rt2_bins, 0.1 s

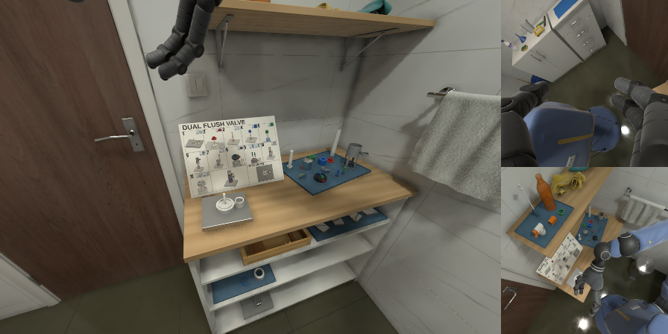R 368 243 497, -47 58 -67, 86 12 -50, 102, tips 0 -67 177, 15 57 178, -15 57 178. Base. Head 16 31. Camera 141 21 460, 83 23 -51, 27 -96 0

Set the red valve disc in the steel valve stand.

0 136 115 120 111 135 100 113 128 130 128 128 125 128 128 125 128 128 128 128 128 128
